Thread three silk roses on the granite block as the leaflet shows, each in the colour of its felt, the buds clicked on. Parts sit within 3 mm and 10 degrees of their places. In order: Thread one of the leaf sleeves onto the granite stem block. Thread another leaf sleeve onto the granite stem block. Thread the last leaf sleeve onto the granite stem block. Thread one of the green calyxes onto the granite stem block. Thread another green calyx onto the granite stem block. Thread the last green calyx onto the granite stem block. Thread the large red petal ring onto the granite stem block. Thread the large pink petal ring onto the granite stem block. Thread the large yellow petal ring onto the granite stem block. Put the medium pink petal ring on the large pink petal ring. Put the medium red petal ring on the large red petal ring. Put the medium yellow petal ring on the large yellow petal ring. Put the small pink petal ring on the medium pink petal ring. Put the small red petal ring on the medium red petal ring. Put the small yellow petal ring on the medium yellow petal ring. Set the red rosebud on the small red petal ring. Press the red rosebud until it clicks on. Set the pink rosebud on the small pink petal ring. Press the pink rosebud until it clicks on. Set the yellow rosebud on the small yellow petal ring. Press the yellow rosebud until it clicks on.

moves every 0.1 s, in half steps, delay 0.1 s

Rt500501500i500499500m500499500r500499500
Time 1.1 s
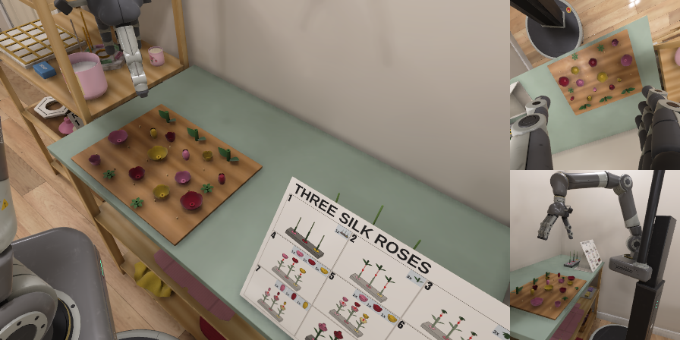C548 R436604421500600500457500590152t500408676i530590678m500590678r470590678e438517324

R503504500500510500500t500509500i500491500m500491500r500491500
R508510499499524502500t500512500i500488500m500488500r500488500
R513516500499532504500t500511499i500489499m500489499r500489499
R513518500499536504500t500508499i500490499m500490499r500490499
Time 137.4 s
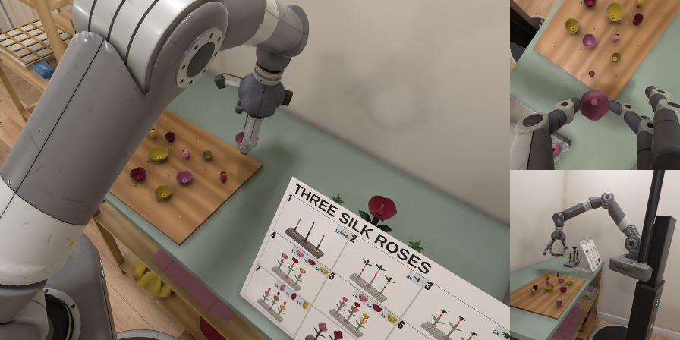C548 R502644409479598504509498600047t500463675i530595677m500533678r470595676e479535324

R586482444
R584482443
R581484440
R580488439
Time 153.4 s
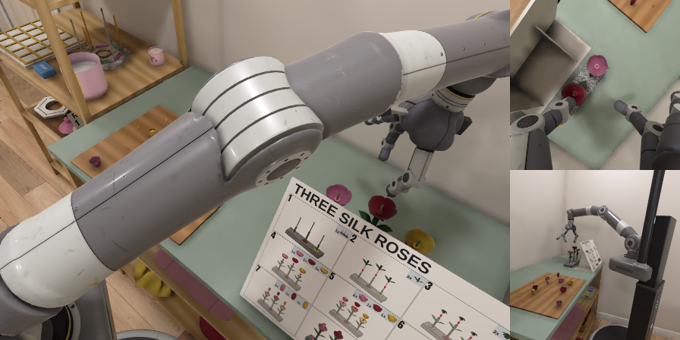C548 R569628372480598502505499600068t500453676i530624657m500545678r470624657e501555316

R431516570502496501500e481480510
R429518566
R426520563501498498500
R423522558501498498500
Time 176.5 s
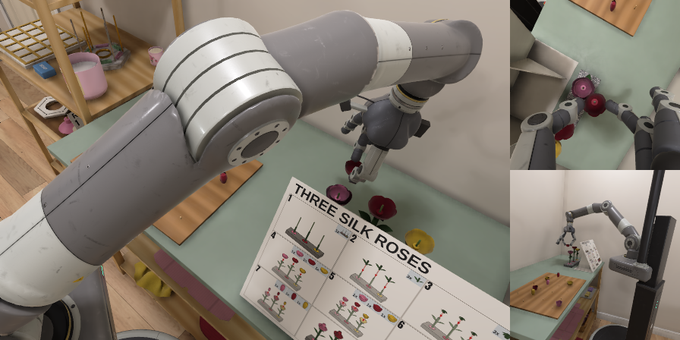C548 R559632376481598507523498597035t500470676i530601674m500528678r470596676e495545312

R540484427499504502500
R527500442500504500500
R516510459
R507508480
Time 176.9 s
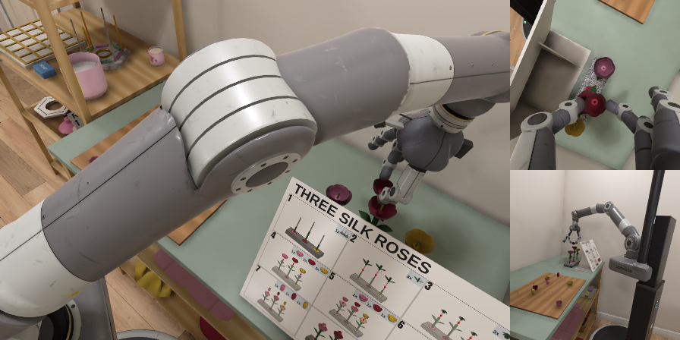C548 R568629360480598507526498597035t500470676i530600674m500528678r470595676e497546305

hold
hold
R500500500
hold
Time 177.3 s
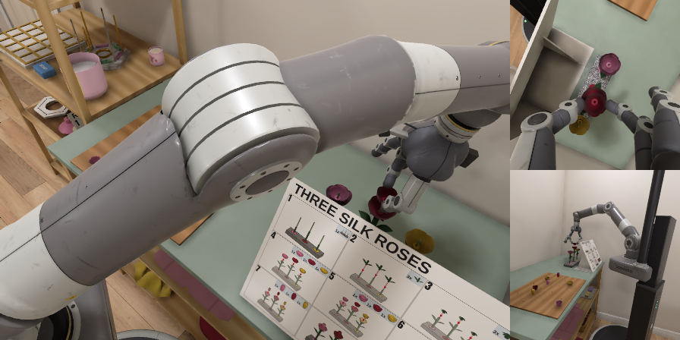C548 R569630358480598507526498597035t500470676i530600674m500528678r470595677e498546304

R500506500
R498514499
R498518499
R501518498
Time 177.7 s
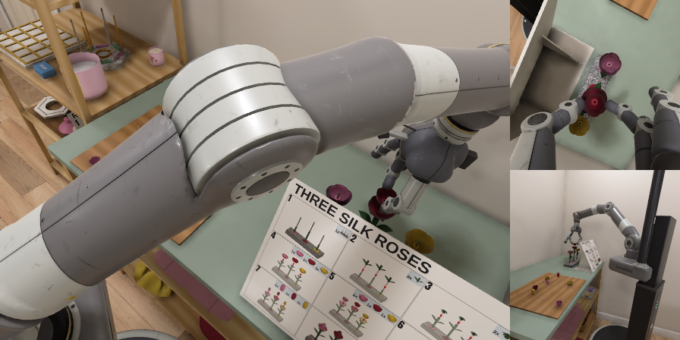C548 R569632357480598507526498597035t500470676i530600674m500528678r470595677e498546304

hold
R500502500
hold
hold
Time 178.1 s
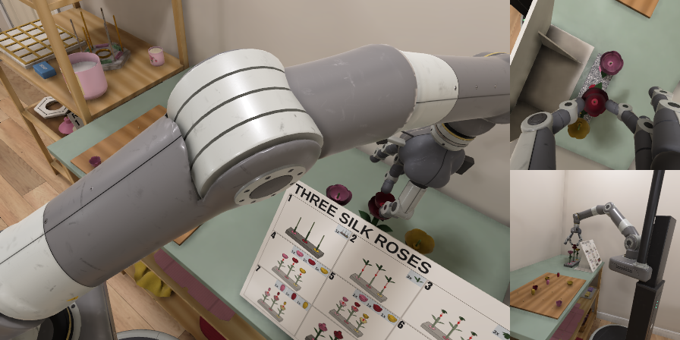C548 R569634357480598507526498597035t500470676i530600674m500528678r470595677e498547304

R500512500
R500522500
R500516500
hold
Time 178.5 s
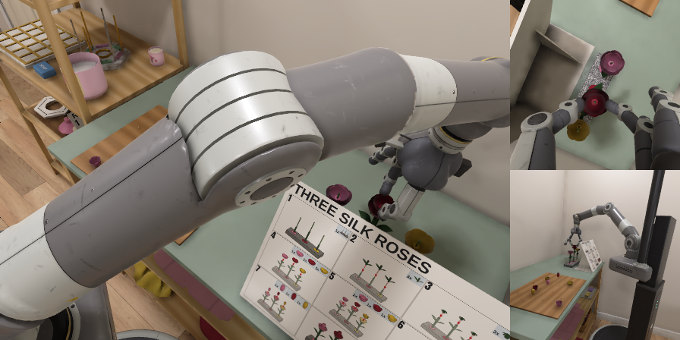C548 R569637357480598507526498597035t500470676i530600674m500528678r470595677e499547304

hold
hold
hold
hold
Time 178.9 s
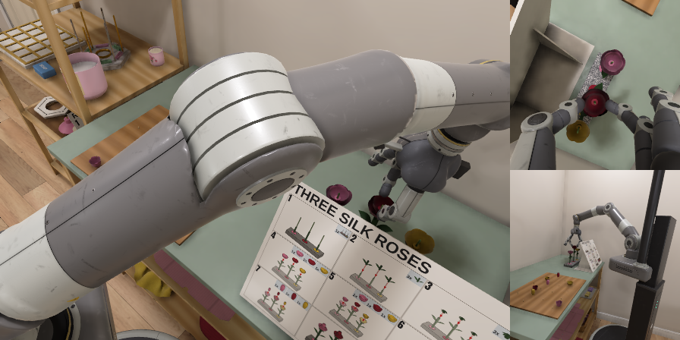C548 R569637357480598507526498597035t500470676i530600674m500528678r470595677e499547304

Rt500505499i500499500m500492498
R500498500t500501500i500499500m500499500
R500496500t500499500i500501500m500501500
R500494500t500497500i500501500m500502500
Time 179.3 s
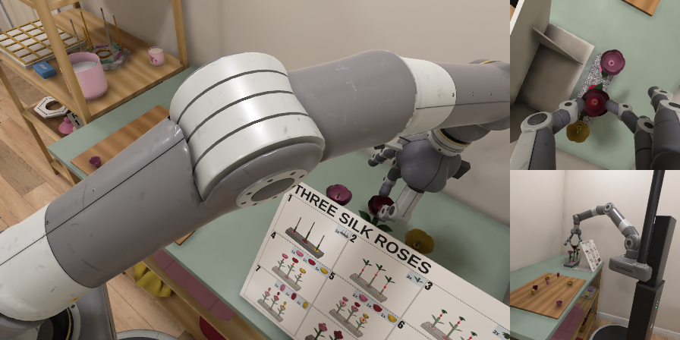C548 R569637357480598507526498597036t500470676i530599675m500529678r470595677e499547304

R500484500t500496500m500503500
R499470502t500493500i500504498m500506500r500505497
R490452518t500486500i500512492m500514500r500517491
R478442536i500517488r500519489
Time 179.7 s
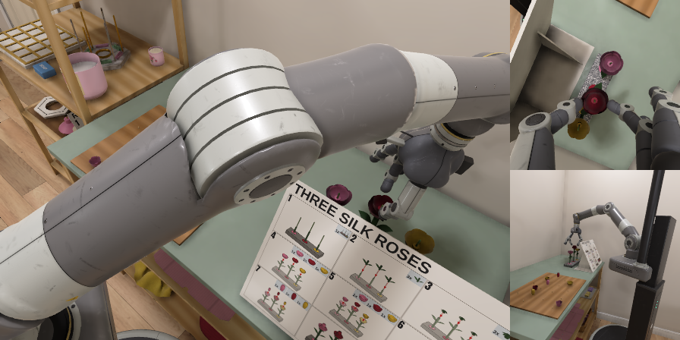C548 R569633357480598507526498597044t500466676i530601674m500533678r470596676e498546304

R461456559i500516489r500516490
R448476574i500513490r500511492
R440492578i500508493m500501500r500511491
R436502574i500505496
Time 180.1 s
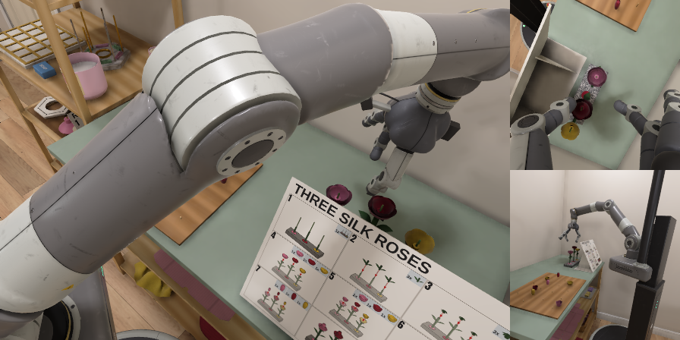C548 R561624369481598507526498597067t500454676i530619662m500545678r470616664e493542309

R432510569i500503497
R431514564r500504496
R426518561
R423522555r500504496e480486512
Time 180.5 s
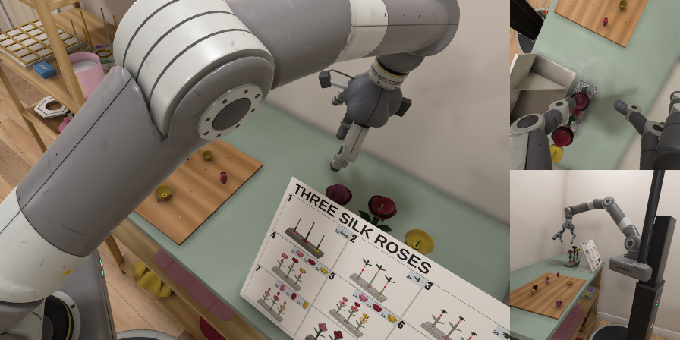C548 R546626385481598507526498597068t500454676i530624658m500545678r470621660e488538315

R420524553r500505496e480486509
R420528545
R417530540r500503497
R412530536
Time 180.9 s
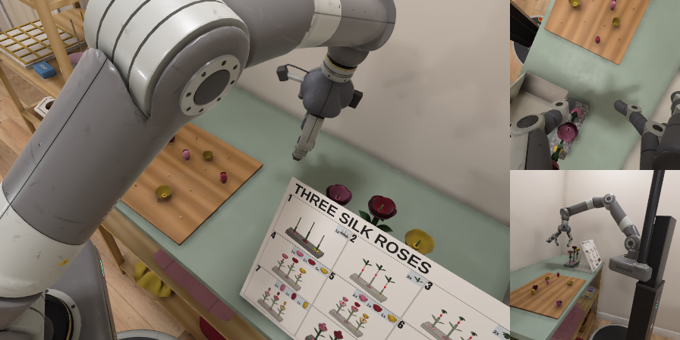C548 R528632396481598507526498597068t500454676i530624657m500545678r470624658e483535317

R412532531
R413532523
R411534519
R412534515
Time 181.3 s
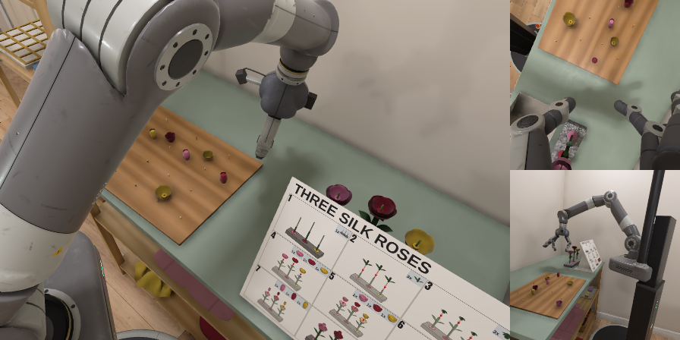C548 R508639403481598507526498597068t500454676i530624657m500545678r470625657e477531320

R410536511
R410536505
R409536500
R410536495
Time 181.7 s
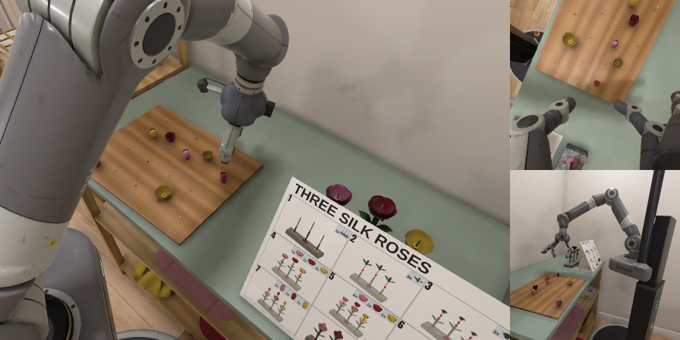C548 R488647406481598507526498597068t500453676i530624657m500545678r470625657e471528322

R410536490
R411538485499500502500
R415538481
R416540476
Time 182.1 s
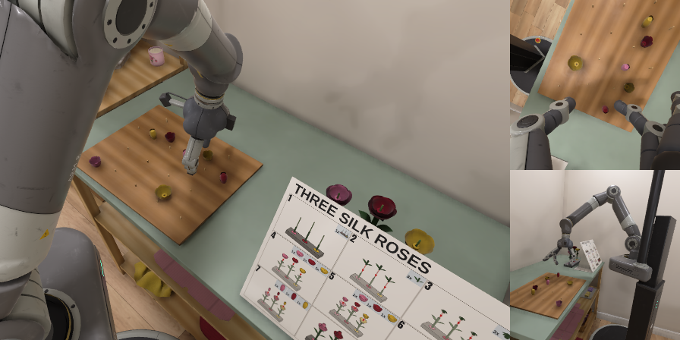C548 R468656403481598507526498597068t500453676i530624657m500545678r470625657e465526323

R421540473
R430538475
R447536479
R467530483
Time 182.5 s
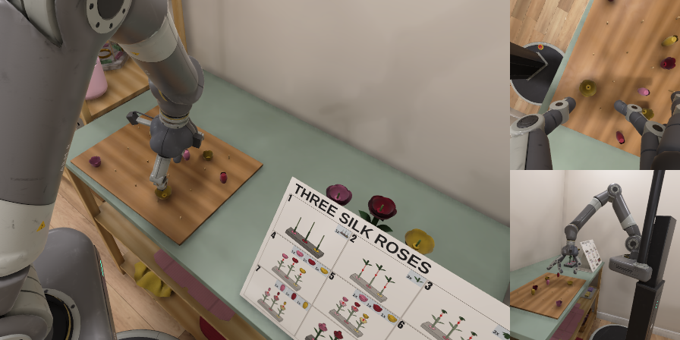C548 R450665398480598507526498597068t500453676i530624657m500545678r470625657e461525326

R485518490
hold
hold
hold
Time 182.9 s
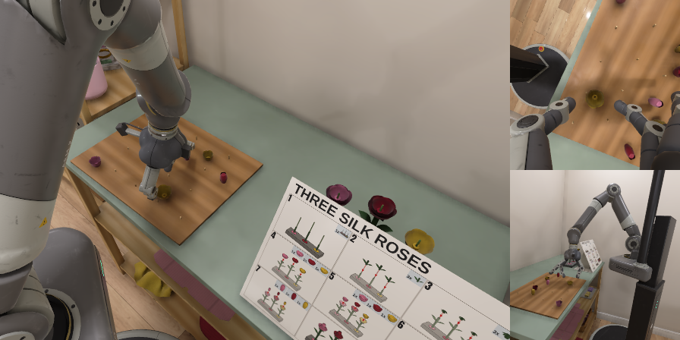C548 R446669396480598507526498597068t500453676i530624657m500545678r470625657e460525327

R502518501t500505500m500495500
R502538501
R502542501t500505500m500495500
R500534500t500505500m500495500
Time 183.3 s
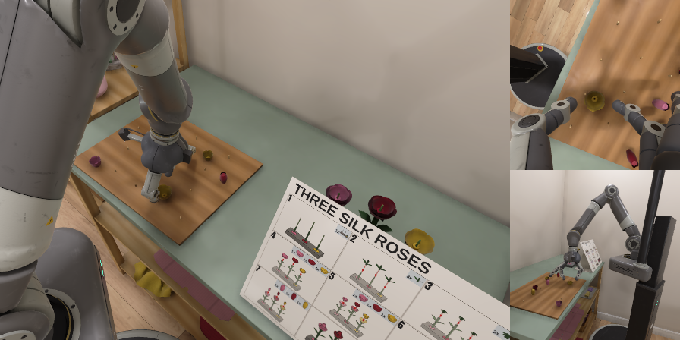C548 R446674396480598507526499597061t500457676i530624657m500541678r470625657e462527330

R498524499t500505500m500495500
R501516498t500505500m500495500
R503508500t500505500m500495500
R500502500t500505500m500495500
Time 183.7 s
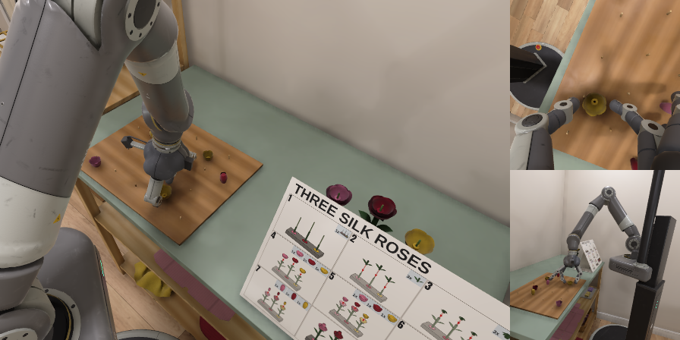C548 R446679396480598507526499597051t500462676i530624657m500536678r470625657e464531334

Rt500505500m500495500
Rt500506500m500495500
Rt500506500m500495500
Rt500502499m500497499
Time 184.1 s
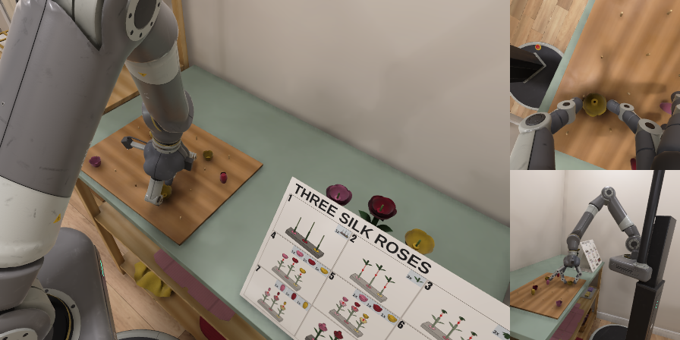C548 R446679396480598507526498597041t500467676i530624657m500531678r470625657e464531334

Rt500504499i500497503m500492498r500497503
Rt500507498i500494505m500487496r500493506
R500498500t500509498i500493506m500486496r500493506
R500486500t500510497i500492506m500486496r500492506
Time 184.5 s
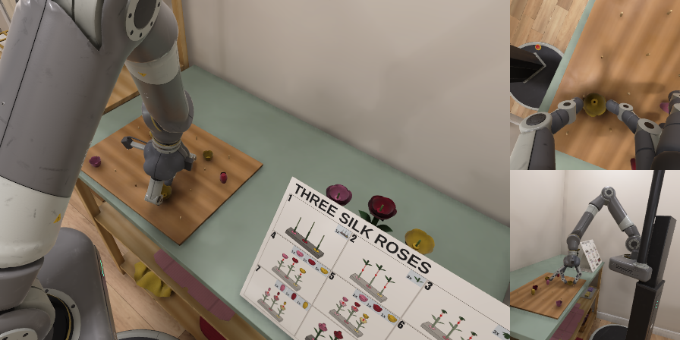C548 R446679396480598507526498597038t500467676i530621660m500529678r470621660e464531334

R504472501i500492506r500492506
R528456507i500492506r500492506
R555446515i500492505r500492505
R576446519500500500500i500492505r500492505
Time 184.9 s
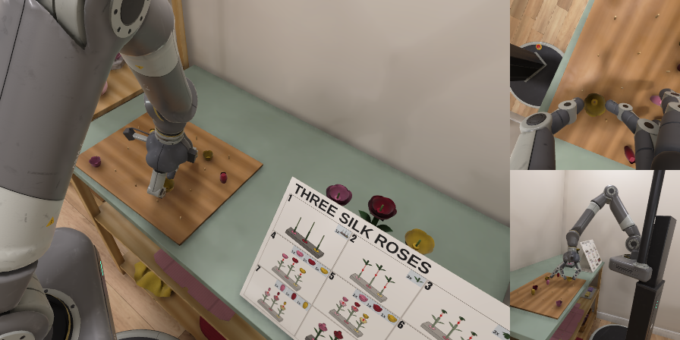C548 R450672397480598507526498597036t500469676i530611667m500528678r470612667e463528330

R588450519i500492505r500492505
R594456516i500492505r500492505e529506478
R596458510i500492504r500492504
R597460506i500493503r500495502
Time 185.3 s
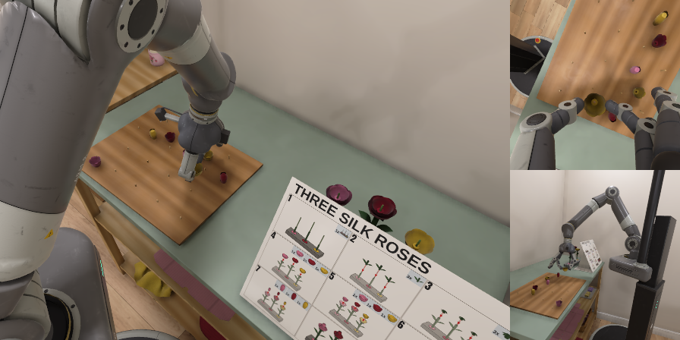C548 R470661401480598507526498597036t500469675i530602673m500528678r470602673e467527324

R597460503
R595462499i500496502r500496501
R596464494
R597464490
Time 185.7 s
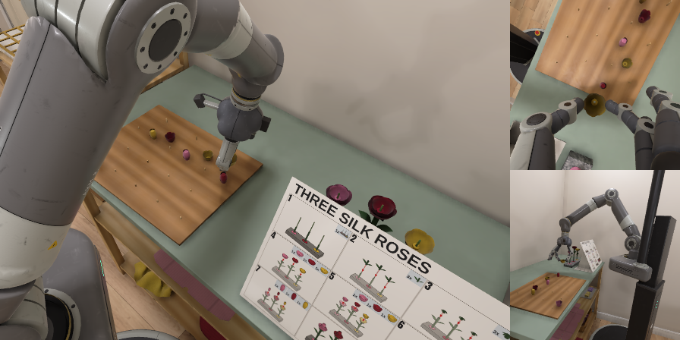C548 R491652401480598507526498597036t500469675i530596676m500528678r470596675e473529321

R597464484
R595464480
R595464477
R596466473
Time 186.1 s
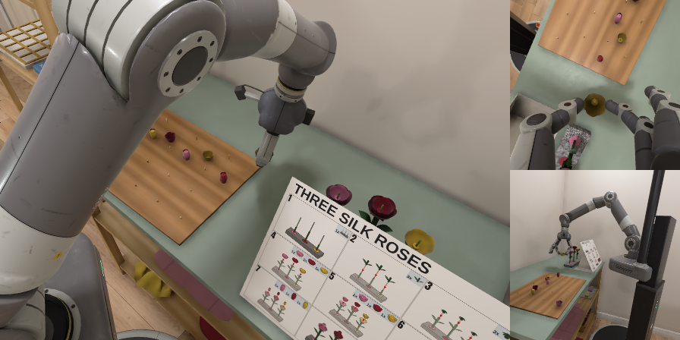C548 R513644398480598507526498597036t500469675i530594677m500528678r470594676e479532318

R595468467
R592470462
R590470458
R590472455
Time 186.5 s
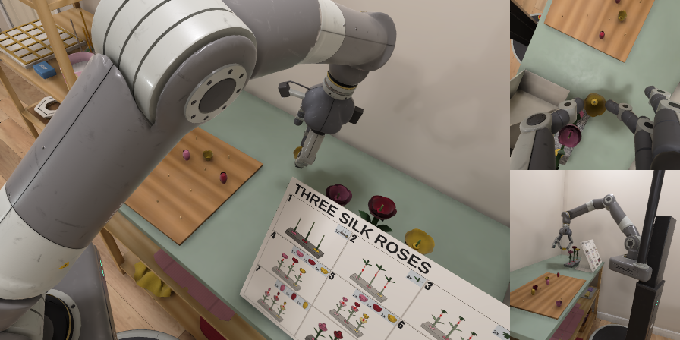C548 R534637390480598507526498597036t500469675i530594677m500528678r470594676e485536316

R587474452
R585476446
R583478441
R581480437
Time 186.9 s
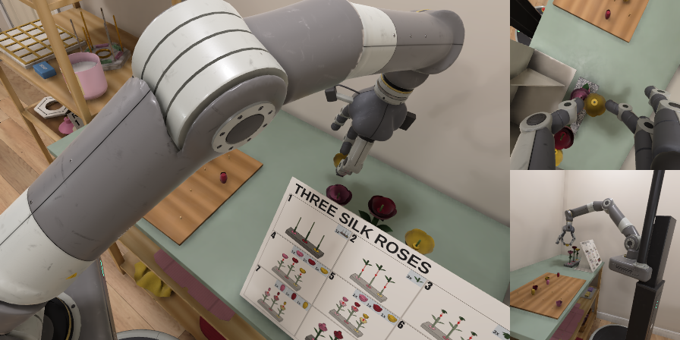C548 R553631379480598507526498597036t500469675i530594677m500528678r470594676e491542313

R579484433
R575490429
R572494427
R568502424
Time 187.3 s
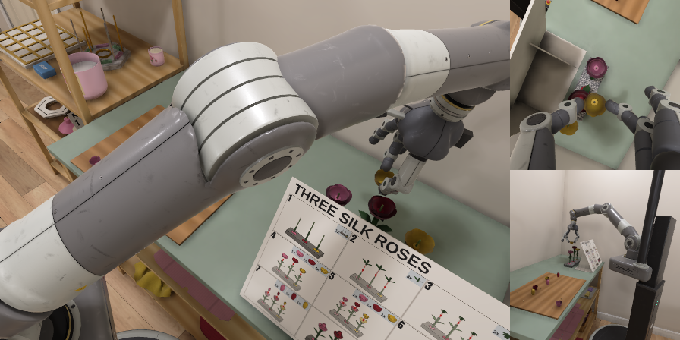C548 R571627364480598507526498596036t500469675i530594677m500528678r470594676e498549310

R563512422
R554528426
R544542435
R529548456
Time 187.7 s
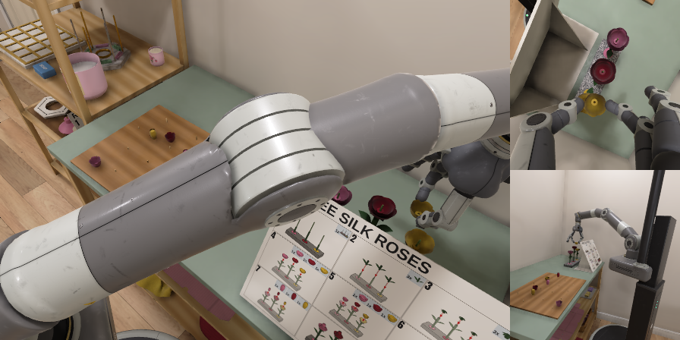C548 R584632347480598507526498596036t500469675i530594677m500528678r470594676e506558306

R512544479
R502526494
hold
hold
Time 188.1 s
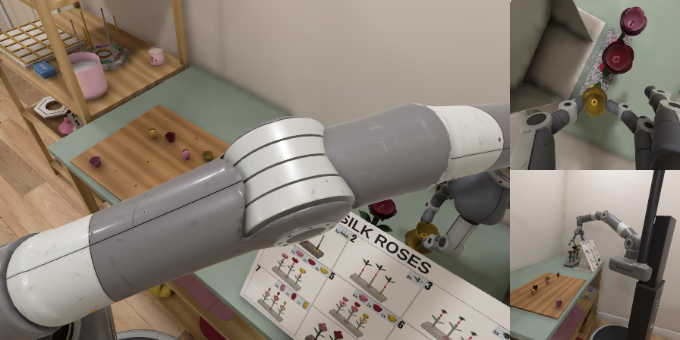C548 R587639343480598507526499596036t500469675i530594677m500528678r470594676e509562304

hold
hold
hold
R500506500
R498514499
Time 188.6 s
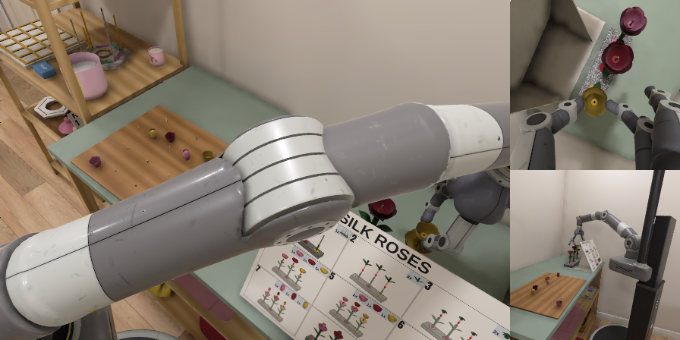C548 R587639343480598507526499596036t500469675i530594677m500528678r470594676e508562304

R498518499
R500516500
R500510500
R500504500
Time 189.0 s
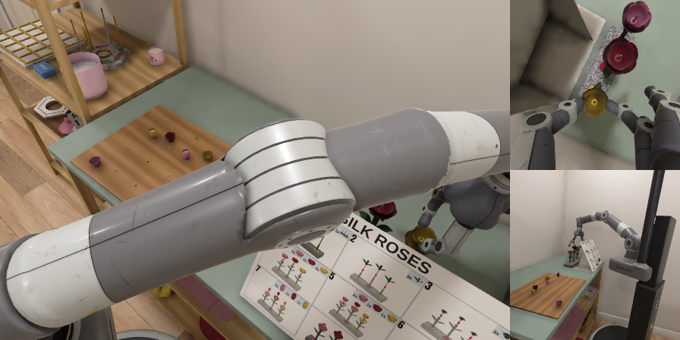C548 R587643343480598507526499596036t500469675i530594677m500528678r470594676e509563304

hold
hold
R500510500e503504490
R500520500e505506488
R500516500e502504494
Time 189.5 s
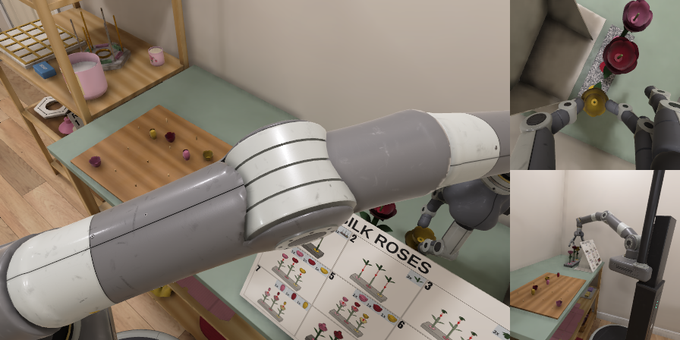C548 R587644343480598507526499597036t500469675i530594677m500528678r470594676e509563303

R500506500
hold
hold
R500498500t500506499m500490498
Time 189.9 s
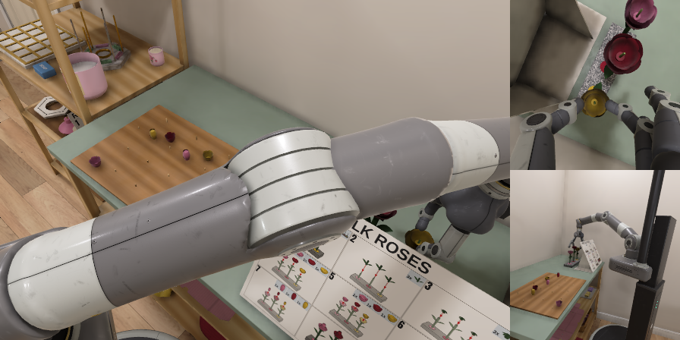C548 R587646343480598507526499596036t500469675i530594677m500528678r470594676e510564302

Rt500502499m500497499
R500496500t500499500m500501500
R500494500t500498500m500502500
R500484500t500497500m500503500
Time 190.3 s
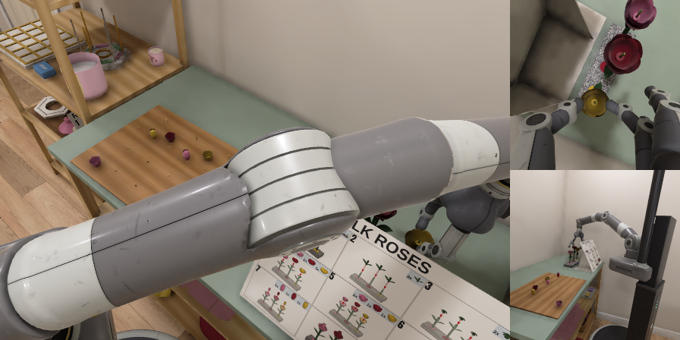C548 R587646343480598507526499596038t500468676i530594677m500530678r470594676e510564302

R497470503t500496500m500504500
R485452518t500491500i500515492m500508500r500513493
R471440538t500493500i500517491r500517491
R453446557i500520488r500521488
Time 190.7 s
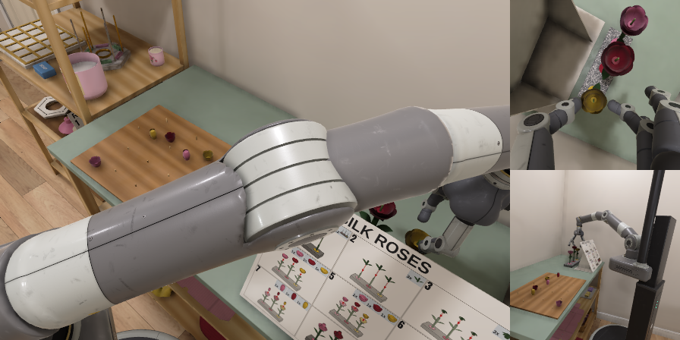C548 R585639345480598507526498596047t500464676i530597675m500534678r470596675e508561303

R439462569t500498500i500516489r500515491
R434474573i500513490r500511492
R430482572i500509493r500509493
R425488571
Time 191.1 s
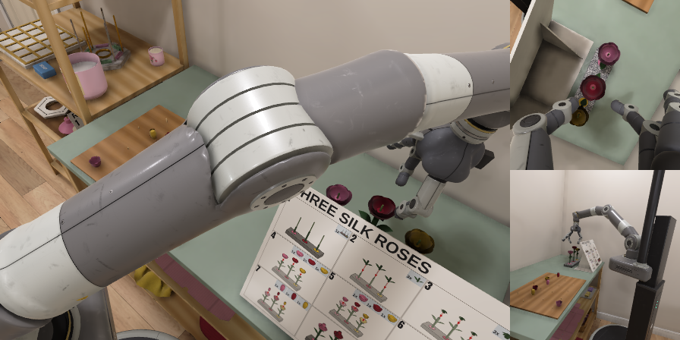C548 R573630359481598507526499596056t500459676i530619662m500539678r470618662e501550307

R424490569i500503498
R422494568r500501499
R421496564
R417498561
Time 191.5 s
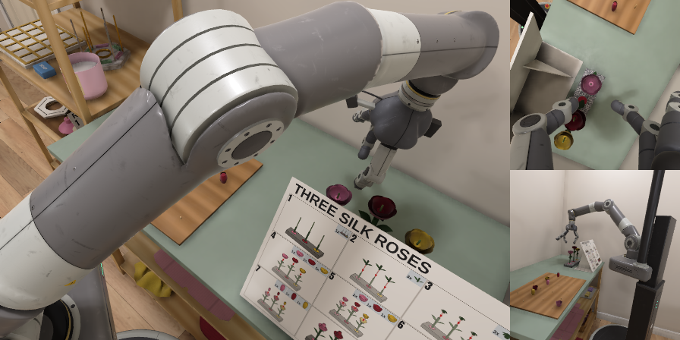C548 R556628374481598507526499596057t500459676i530624658m500539678r470625657e492542311

R417500559i500502498r500502498
R416502557
R414502556
R413504555
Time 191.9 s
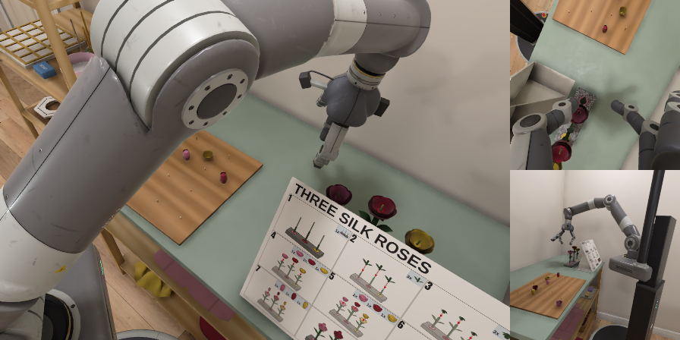C548 R537628387481598507526499596057t500459676i530623658m500539678r470623659e484535314

R411506551
R411506548
R409506546
R407508545
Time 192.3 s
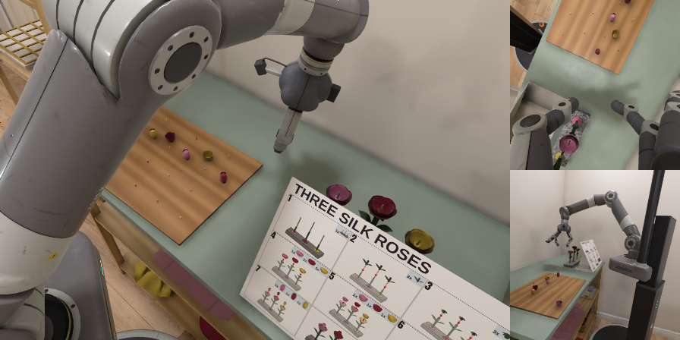C548 R517629399481598507526499596057t500459676i530623659m500539678r470623659e477530317

R407510542
R407512540e477490509
R405512535
R405512533
